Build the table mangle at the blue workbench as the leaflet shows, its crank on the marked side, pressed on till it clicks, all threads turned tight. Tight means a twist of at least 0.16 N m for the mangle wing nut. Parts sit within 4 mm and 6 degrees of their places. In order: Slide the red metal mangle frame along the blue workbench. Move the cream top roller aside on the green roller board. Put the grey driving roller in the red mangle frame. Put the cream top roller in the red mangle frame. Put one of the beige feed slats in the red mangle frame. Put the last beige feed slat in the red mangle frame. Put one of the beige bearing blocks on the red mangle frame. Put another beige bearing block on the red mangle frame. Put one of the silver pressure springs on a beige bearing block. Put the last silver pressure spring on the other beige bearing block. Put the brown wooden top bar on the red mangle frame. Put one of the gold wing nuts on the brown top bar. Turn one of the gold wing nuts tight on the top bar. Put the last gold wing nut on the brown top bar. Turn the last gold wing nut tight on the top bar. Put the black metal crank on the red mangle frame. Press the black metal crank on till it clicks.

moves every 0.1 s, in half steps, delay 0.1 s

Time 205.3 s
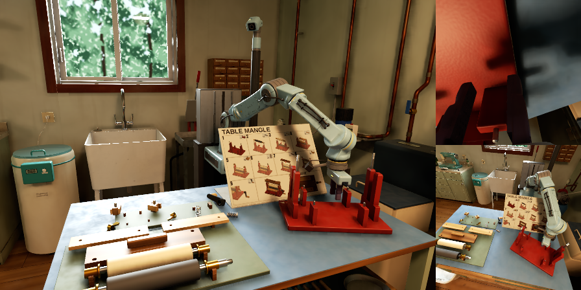C513 R604600482500600500500500600036e557514539

R499500502
R501500504
R501488504
R499468502
R501448498
R503436497500500500497
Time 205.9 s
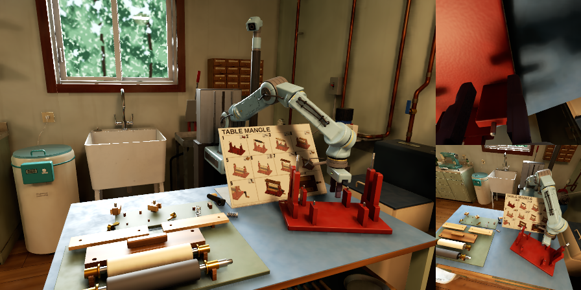C513 R604597483500600500500500600036e557511540

R509444497500514500500
R515468494500536500500
R520488492500552500500
R517498493499562502500
R516500495499568502500
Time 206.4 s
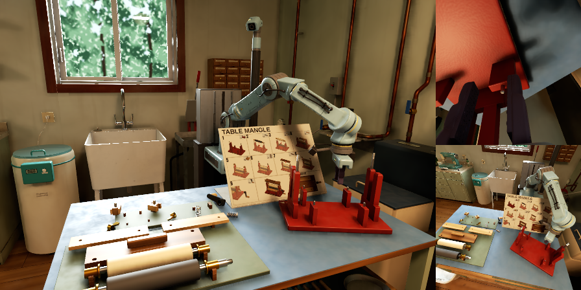C513 R607586482500600500523500597033e559508543

R515502492500570500500
R515502492500568500500
R515502492500566500500
R517502493500568500500
R515502492500568500500
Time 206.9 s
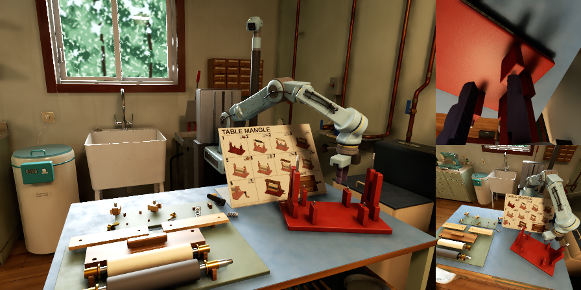C513 R611586480500600500577500564033e566512544

R515500494500566500500
R515500494499566502500
R515502494499558502500
R512502496500544500500
R505500497500528500500
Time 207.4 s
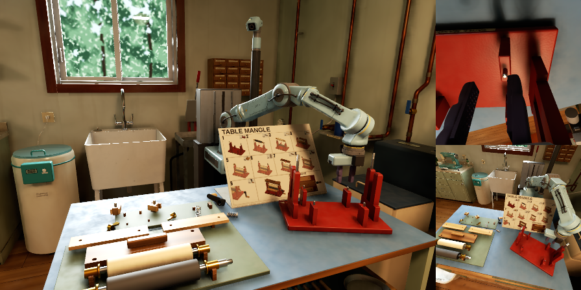C513 R615586479500600500600500508033e571517545

hold
hold
R500504500501500498495
R501520498
R503536499
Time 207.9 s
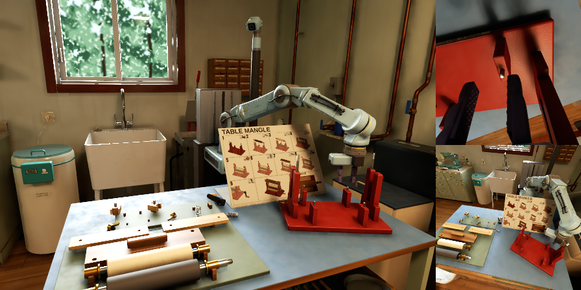C513 R616586478500600500600500495033e572518545

R504546499
R502548501
R500548500
R500540500
R497528501
